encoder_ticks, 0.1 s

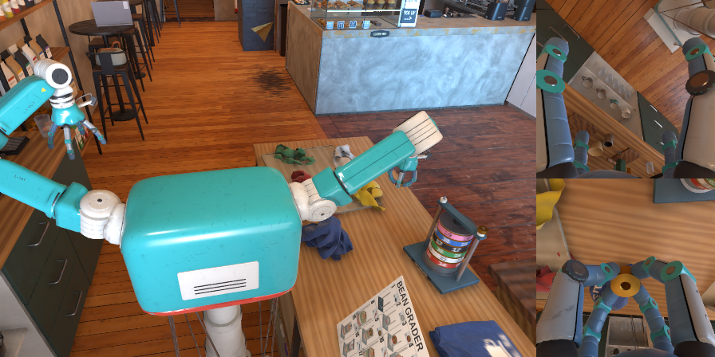R joints 9 128 -49 89 -44 61 9, 243 -693 298, 0 1 -100, -75 66 1, 20, tips 0 -17 121, 17 0 121, 0 17 121, -17 0 121. L joints 101 92 -60 108 -57 115 -42, 333 374 522, 0 0 -100, 0 -100 0, 126, tips 0 73 123, 73 0 123, 0 -73 123, -73 0 123. Torso joints 597. Base. Camera -686 9 1073, 79 -17 -59, -20 -98 2
2146,3506,1486,3055,1550,2747,2155,20,0,-17,121,17,0,121,0,17,121,-17,0,121,3201,3092,1364,3272,1395,3358,1567,126,0,73,123,73,0,123,0,-73,123,-73,0,123,597,0,0,2048

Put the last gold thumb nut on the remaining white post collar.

2178,3509,1407,2961,1601,2792,2025,5,0,10,103,-17,0,95,0,-17,94,17,0,95,3202,3092,1364,3272,1395,3358,1567,126,0,73,123,73,0,123,0,-73,123,-73,0,123,597,0,0,2048
